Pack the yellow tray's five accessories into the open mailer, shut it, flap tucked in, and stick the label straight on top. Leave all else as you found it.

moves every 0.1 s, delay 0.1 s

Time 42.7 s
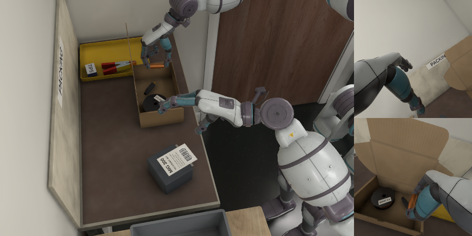C553 R481740494505595470401500486031t522521653i522589655m509556578e607689570 L507693396429570506570571494119t522514652i530370654m506370654e633719309

R495502474499481500500
R496502478499484500500
R497502483500488500500
R498501491500493500500
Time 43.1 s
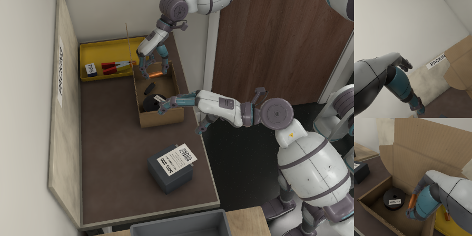C553 R480741484512595472408500461031t522521653i522589655m509556579e596683570 L507693396429571506570571494119t522514652i530370654m506370654e633719309

R499499497
Rt503523496
hold
hold
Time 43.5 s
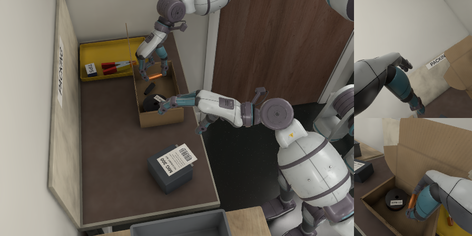C553 R480741483513595472410500457031t522521653i522589655m509556579e593683570 L507693396429571506570571494119t522514652i530370654m506370654e633719309

Re504513494
Re508526487
Re510531484
Re508529483
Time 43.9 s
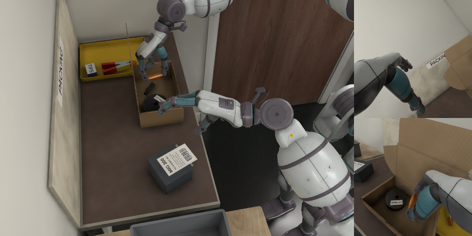C553 R480741482513595472409500457031t522521653i522589655m509556579e595688567 L507693396429571506570571494119t522514652i530370654m506370654e633719309

Re507529481
R500500500e507528480
Re505520485
hold
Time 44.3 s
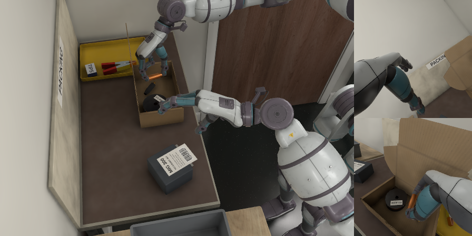C553 R480741482513595472409500458031t522521653i522589655m509556578e598701559 L507693396429570506570571494119t522514652i530370654m506370654e633719309

hold
R500503500
R500518500
R501535500
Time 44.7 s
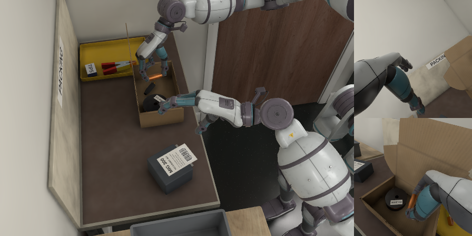C553 R480742483513595472410500457031t522521653i522589655m509556578e598703557 L507693396429570506570571494119t522514652i530370654m506370654e633719309

R501546500
R500547501
R500536500
R500522500
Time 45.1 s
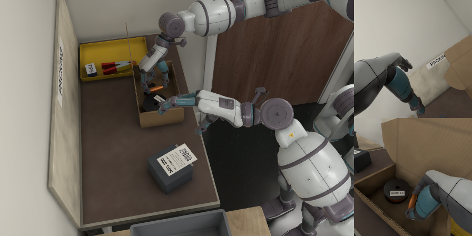C553 R480761482514595472410500457031t522521653i522589655m509556579e601708553 L507693396429571506570571494119t522514652i530370654m506370654e633719309

R500509500
hold
hold
hold
